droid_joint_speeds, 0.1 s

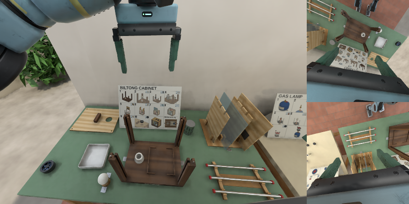R joints 84 106 -41 126 -69 105 -146, 261 -473 410, 2 1 -100, 14 99 2, 110. L joints 132 2 -71 71 -72 115 -103, 432 -22 544, 0 0 -100, 0 100 0, 110. Torso joints 471. Base. Head -6 40. Camera 155 -8 660, 76 -7 -65, -10 -100 0

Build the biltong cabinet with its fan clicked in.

[0.58, -0.07, -0.58, 0.04, -0.07, 0.09, -0.04, 0.00, -0.01, 0.00, 0.00, 0.00, 0.00, 0.00, 0.00, 0.00, 0.001, 0.000, 0.000, 0.00, 0.00, 0.00]
